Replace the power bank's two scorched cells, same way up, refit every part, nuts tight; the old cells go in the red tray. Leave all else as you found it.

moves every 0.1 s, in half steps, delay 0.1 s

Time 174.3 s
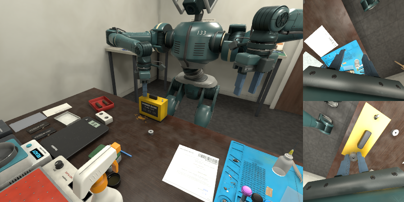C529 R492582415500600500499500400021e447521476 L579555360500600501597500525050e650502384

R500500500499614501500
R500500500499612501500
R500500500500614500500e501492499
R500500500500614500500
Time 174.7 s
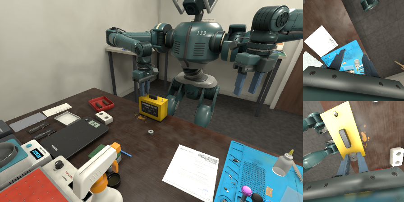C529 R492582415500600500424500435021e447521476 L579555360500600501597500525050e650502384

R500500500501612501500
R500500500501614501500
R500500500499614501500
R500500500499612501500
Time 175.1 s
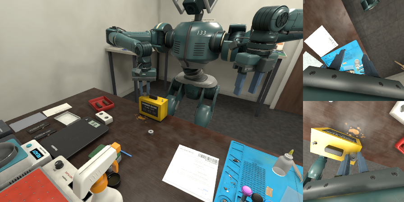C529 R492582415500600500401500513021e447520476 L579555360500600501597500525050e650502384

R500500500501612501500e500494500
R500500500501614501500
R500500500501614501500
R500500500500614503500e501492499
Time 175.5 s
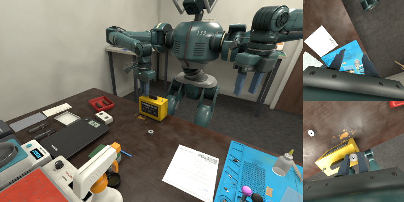C529 R492582415500600500444500583021e447520476 L579555360500600501597500525050e650502384

R500500500500614503500
R500500500500614500500
R500500500500602500500
R500500500500586500500
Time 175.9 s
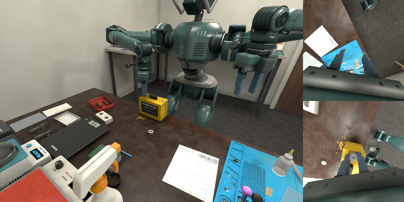C529 R492582415500600500524500597021e447519476 L579555360500600501597500525050e650502384

R500500500500558500510e501492499
R500500500500526500500
hold
hold
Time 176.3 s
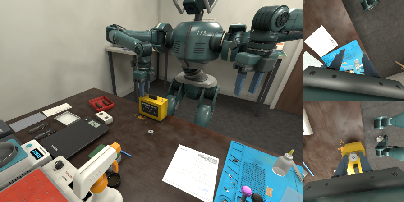C529 R492582415500600500556500583031e447517475 L579555360500600500597500525050e650502384

R500500500500484500500
R500500500500458500500
R500500500500430500500
R500500500500404500500
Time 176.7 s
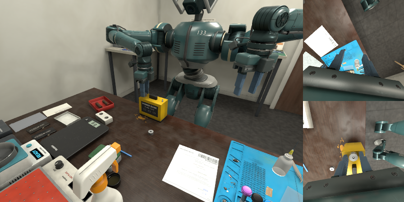C529 R492582415500600500537500593031e447518476 L579555360500600501597500525050e650502384

R500500500500392500500
R500500500500386500500
R500500500500388500500
R500500500501386499500e500498500
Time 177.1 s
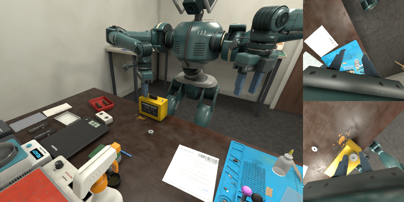C529 R492582415500600500459500591031e447519476 L579555360500600501597500525050e650502384

R500500500501388499500
R500500500500386500500
R500502500500386500500
R500500500500386500500
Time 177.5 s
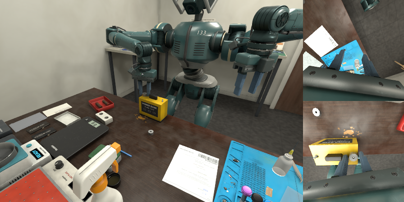C529 R492582415500600500404500530031e447520476 L579555360500600501597500525050e650502384

R500500500500388500500
R500500500500388500500
R500500500501388499500e500498500
R500500500501388499500
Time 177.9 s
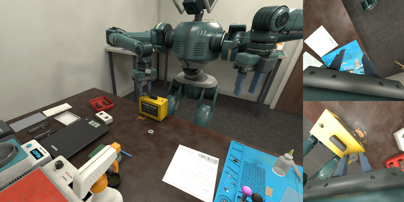C529 R492583415499600500414500449031e447521476 L579555360500600501597500525050e650502384

R500500500500386500500
R500500500500386500500
R500500500501386499500
R500500500501386499500
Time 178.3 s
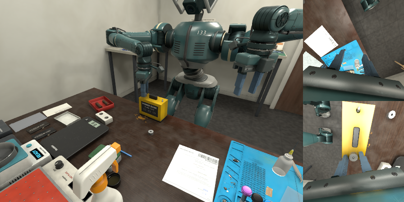C529 R492582415499600500481500402031e447521476 L579555360500600501597500525050e650502384

R500500500501386499500e500500500
R500500500500388500500
R500500500500386500500
R501500501501388499500
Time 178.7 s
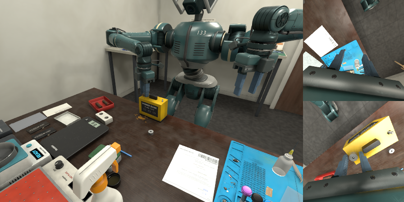C529 R492582415500600500569500428031e447522476 L579555360500600501597500525050e650502384

R500500500501388499500
R500500500500388500500e501494499
R500500500500396500500
R500500500500414500500
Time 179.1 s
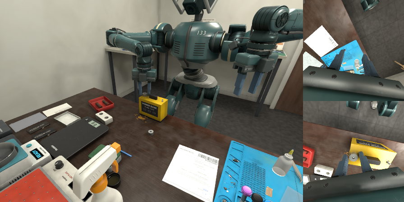C529 R492583415500600500600500491031e447522476 L579555360500600501597500525050e650502384

R500500500500442500500
R500500500500474500500
hold
hold
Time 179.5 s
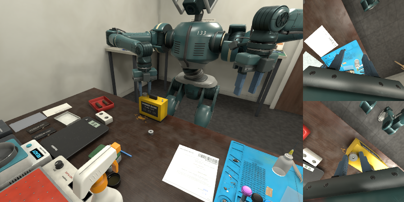C529 R492582415500600500596500527031e447522476 L579555360500600501597500525050e650502384

R500500500500500500479
hold
hold
hold
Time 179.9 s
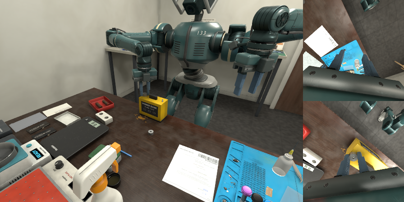C529 R492582415500600500596500527022e447522476 L579555360500600501597500525050e650502384

R500500500500506500500
R500500500500528500500
R500500500500556500500
R500500500500584500500
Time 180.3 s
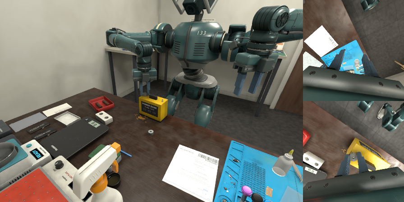C529 R492582415500600500599500513021e447522476 L579555360500600501597500525050e650502384

R500500500500604500500
R500500500500612500500e500496500
R500500500500612500500
R500500500500614500500
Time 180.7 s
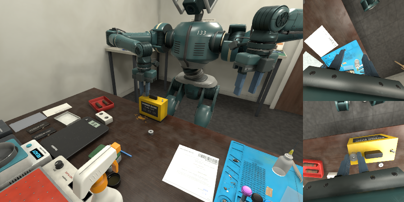C529 R492582415500600500580500440021e447522476 L579555360500600501597500525050e650502384

R500500500499614501500
R500500500499612501500e501494499
R500500500500614500500
R500500500500614500500
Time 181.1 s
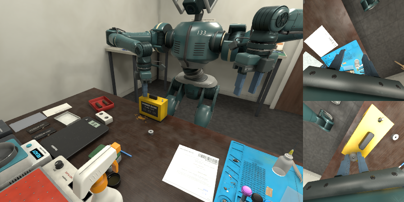C529 R492583415500600500509500400021e447522476 L579555360500600501597500525050e650502384

R500500500500612500500
R500500500500614500500e501492499
R500500500500614500500
R500500500500614503500
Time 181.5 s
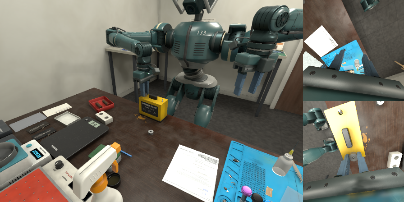C529 R492583415500600500424500435021e447520476 L579555360500600500597500525050e650502384

R500500500500612503500
R500500500500612500500
R500500500500612500500
R500500500499614501500e501494499
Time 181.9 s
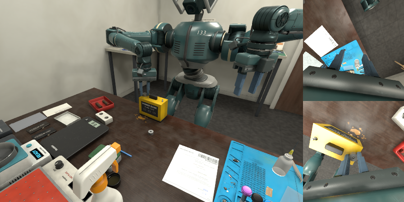C529 R492583415500600500400500502021e447521476 L579555360500600501597500525050e650502384

R500500500499614501500
R500500500500612500500
R500500500500614500500e503492497
R500500500501614501500
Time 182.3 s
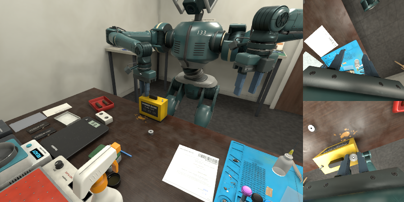C529 R492583415500600500435500576021e447520476 L579555360500600501597500525050e650502384

R500500500501614501500
R500500500501612501500
R500500500501610501500
R500500500501594501500
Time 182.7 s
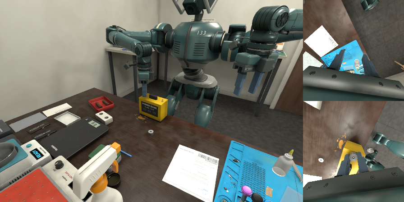C529 R492583415500600500513500599021e447519476 L579555360500600501597500525050e650502384

R500500500500574500510
R500500500500542500500
hold
hold
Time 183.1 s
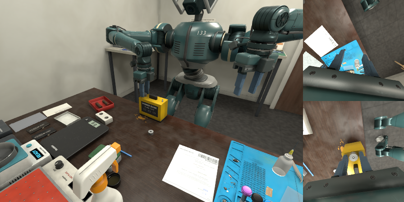C529 R492583415500600500556500583031e447519476 L579555360500600501597500525050e650502384

R500500500500494500500
R500500500500474500500
R500500500500448500500e501494499
R500500500500422500500
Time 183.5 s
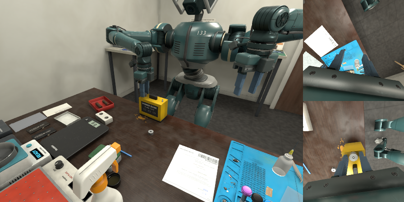C529 R492583415500600500544500590031e447519476 L579555360500600501597500525050e650502384

R500500500500404500500
R500500500500396500500
R500500500500396500500
R500500500500396500500
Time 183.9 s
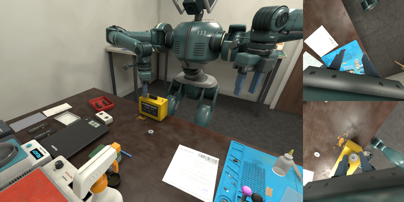C529 R492583415500600500475500597031e447519475 L579555360500600501597500525050e650502384

R500500500500394500500
R500500500500394500500
R500500500500396500500e500500500
R500500500501396499500
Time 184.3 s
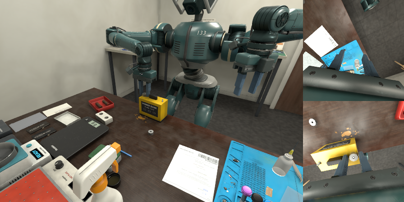C529 R492583415500600500414500551031e447520476 L579555360500600501597500525050e650502384

R500500500501394499500
R500500500500394500500
R499500501500394500500e500500500
R500500500500396500500
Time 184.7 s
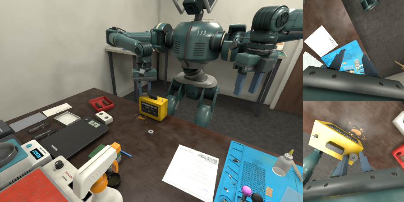C529 R492583415500600500406500465031e447521476 L579555360500600501597500525050e650502384

R500500500500400500500
R500502500501412499500
R500500500501430499500
R500500500500462500500
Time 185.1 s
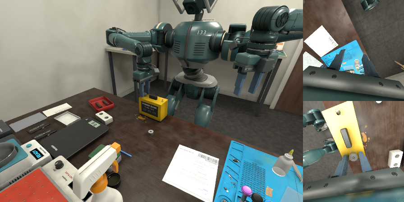C529 R492583415500600501441500419031e447521476 L579555360500600501597500525050e650502384

hold
hold
R500500500500500500479
hold
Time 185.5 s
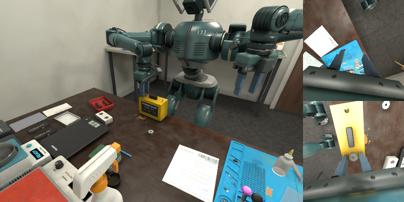C529 R492583415499600500451500413028e447521476 L579555360500600501597500525050e650502384

hold
hold
R500500500500504500500
R500504500500526500500
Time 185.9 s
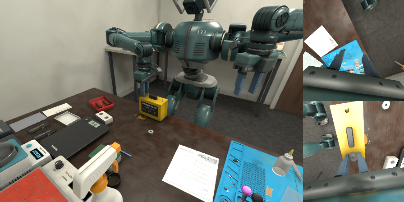C529 R492583415499600500451500413021e447521476 L579555360500600501597500525050e650502384

R500508500500550500500e500500500
R500510500500574500500e501494499
R500510500500592500500
R500510500500600500500
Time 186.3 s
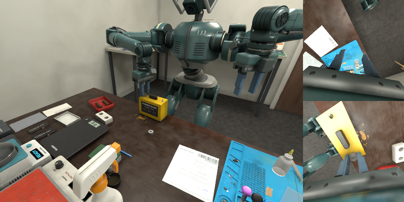C529 R492583415500600501419500441021e447521476 L579555360500600501597500525050e650502384

R500510500499602501500
R500510500499600501500
R500510500500600500500
R500510500500602500500
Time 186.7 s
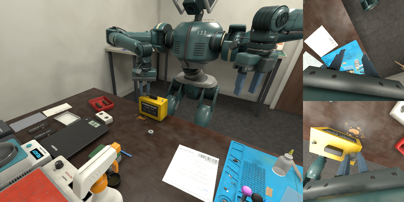C529 R492583415500600500402500520021e447521476 L579555360500600500597500525050e650502384

R500510500500602500500
R500510500500600500500e500498500
R500508500500598500500e501494499
R500508500500584500500
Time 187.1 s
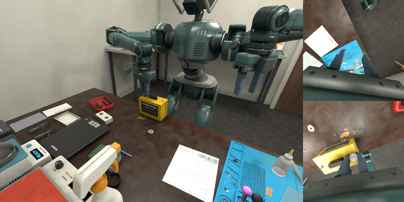C529 R492583415500600500434500575021e447520476 L579554360500600500597500525050e650502384

R500508500500570500500
R500508500500554500500
R500508500501546501500
R499508501501542501500
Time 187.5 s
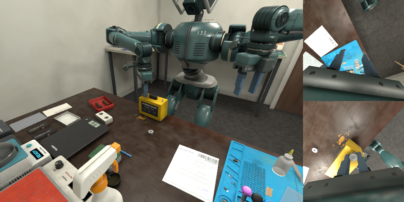C529 R492583415500600500476500597021e447520476 L579555360500600501597500525050e650502384

R499508501500540500500
R499508501500526500500
hold
hold
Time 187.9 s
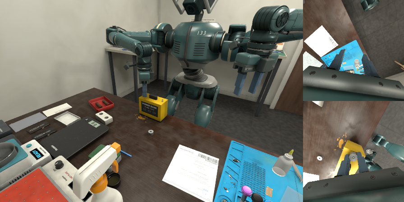C529 R492583415500600500498500600021e447520476 L579555360500600500597500525050e650502384

R500500500500500500500
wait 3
R500500500500500500510
hold
hold
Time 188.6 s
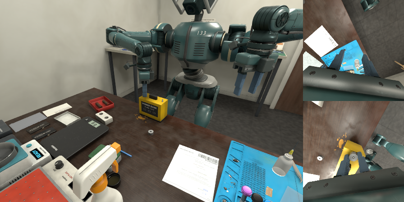C529 R492583415500600500498500600028e447520476 L579555360500600501597500525050e650502384

hold
hold
R500488500
R499470499501498501500
R502460487500470500500
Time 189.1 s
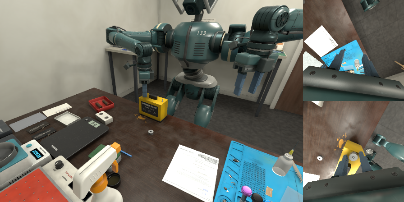C529 R492582415500600500498500600031e447519476 L579555360500600501597500525050e650502384

R503460475500432500503
R506474463500408500500
R507490458500398500500
R508506453500394500500
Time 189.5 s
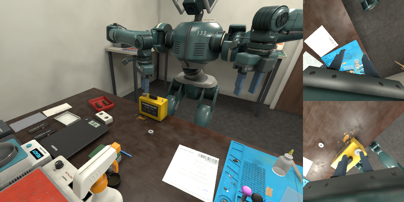C529 R493574411500600500456500590034e449517472 L579555360500600501597500525050e650502384

R510514449500392500500
R510520444500392500500
R510524441500394500500
R511530439500394500500
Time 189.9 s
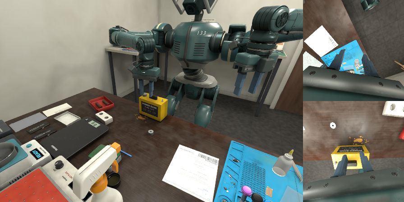C529 R495577398500600501403500523034e457521461 L579555360500600501597500525050e650502384

R511534437500392500500
R511536439500392500500
R511538439500394500500
R511550437499414499500
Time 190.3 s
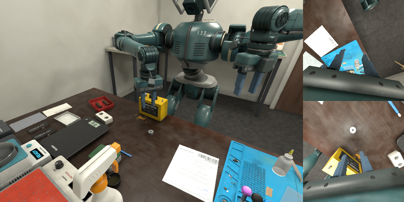C529 R497584386500600501411500454034e464525454 L579555360500600500597500525050e650502384

R511562437497440500500
R508558453499466501500
R503544475
R502528490
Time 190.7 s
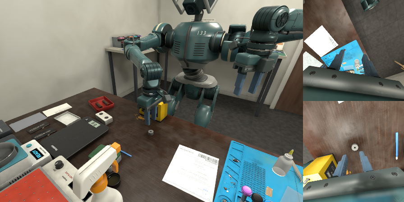C529 R499595374500600501442501419034e477532445 L579555360500600501597500525050e650502384

hold
hold
hold
R499514499
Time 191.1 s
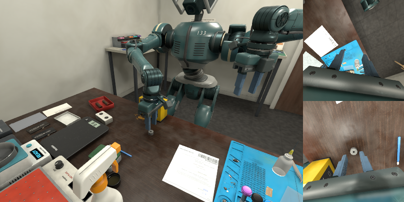C529 R500599373500600501442500418034e479534444 L579555360500600501597500525050e650502384

R499530499
R500536500
R500532500
R501526501
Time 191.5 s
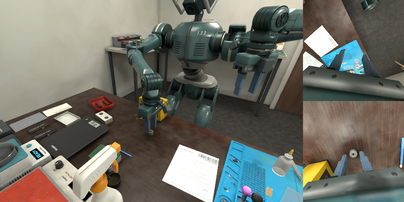C529 R499604373500600500442500418034e480536444 L579555360500600501597500525050e650502384

R500518500
R500508500
hold
hold
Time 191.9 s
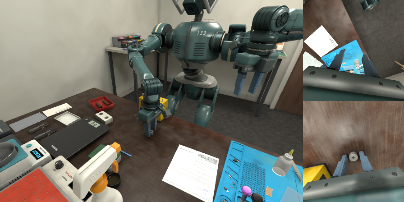C529 R499608373500600500442500418034e480538444 L579555360500600501597500525050e650502384

R500500500500500500476
hold
hold
hold
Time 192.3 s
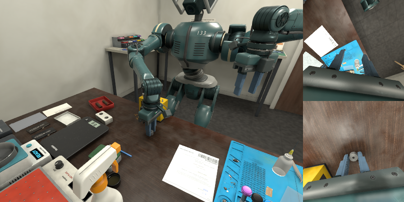C529 R500608373500600500442500418022e480538444 L579555360500600501597500525050e650502384

hold
hold
R500490500500496500500
R500468500500488500500
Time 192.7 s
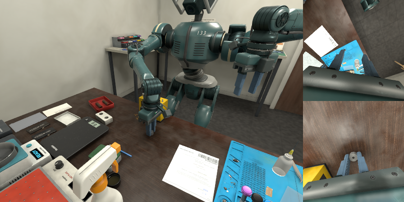C529 R500607373500600500443500418021e480538444 L579555360500600501597500525050e650502384

R500450503500462500500
R504440507501428499500
R507440510501404499500
R508444511501396499500
